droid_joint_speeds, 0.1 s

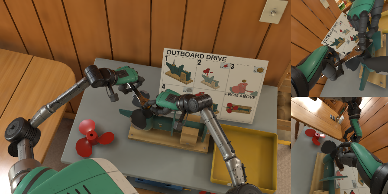R joints 89 31 -70 85 105 -64 -33, 541 22 225, 2 17 -99, 14 98 17, 0, tips 33 78 95, 29 110 122, 6 40 64, -10 38 59, -22 37 55. L joints 63 47 -40 101 67 -66 4, 596 160 220, 16 -14 -98, -81 56 -21, 5, tips 17 -32 107, 18 -59 109, 6 -45 63, -10 -43 56, -22 -42 51. Torso joints 225. Base. Camera -72 -208 1417, 47 22 -86, 42 -91 -1

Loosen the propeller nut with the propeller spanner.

[-0.05, 0.02, -0.01, 0.02, -0.02, 0.03, -0.02, 1.00, 0.000, 0.000, 0.000, 0.000, 0.000, 0.000, 0.000, 0.000, 0.000, 0.000, 0.000, 0.000, 0.000, 0.000, 0.000, 0.00, 0.00, 0.00, -0.01, 0.00, 0.00, 0.00, 1.00, 0.000, 0.000, 0.000, 0.000, 0.000, 0.000, 0.000, 0.000, 0.000, 0.000, 0.000, 0.000, 0.000, 0.000, 0.000, 0.000, 0.000, 0.000, 0.00]
